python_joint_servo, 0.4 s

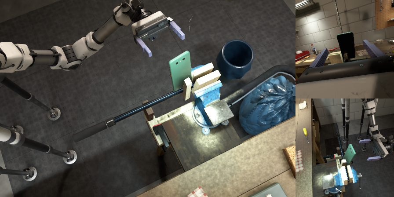R joints -17 32 19 102 -106 -70 -130, 761 -196 243, 9 -96 27, -100 -9 1, 110. Torso joints 639. Camera 536 -547 955, 13 28 -95, 90 -43 0
arm.servo_j([-0.289, 0.551, 0.326, 1.780, -1.858, -1.216, -2.262])
arm.gripper.move(0.110)
torso.move(0.639)

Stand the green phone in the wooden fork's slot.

arm.servo_j([-0.295, 0.551, 0.325, 1.782, -1.863, -1.222, -2.264])
